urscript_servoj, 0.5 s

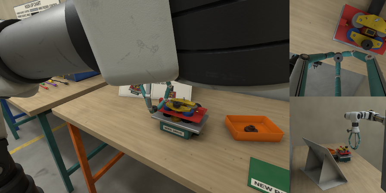R joints -22 101 36 119 -79 91 -43, 392 -351 943, 0 0 -100, -21 -98 0, 22, tips 0 -16 199, 16 9 199, -15 10 199. Torso joints 268. Base. Camera -4 -593 1205, 74 52 -42, 55 -83 -5
servoj([-0.3898, 1.7573, 0.6232, 2.0772, -1.3747, 1.5948, -0.7467])
rq_move(223)
set_thumb([0.000, -0.016, 0.199])
set_index([0.016, 0.009, 0.199])
set_middle([-0.015, 0.010, 0.199])
set_torso([0.268])
set_base([0.000, 0.000, 0.0000])

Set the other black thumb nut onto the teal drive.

servoj([-0.4813, 1.9082, 0.6972, 1.7831, -1.2911, 1.5885, -2.0241])
rq_move(245)
set_thumb([0.000, -0.003, 0.195])
set_index([-0.001, -0.001, 0.193])
set_middle([0.002, -0.001, 0.192])
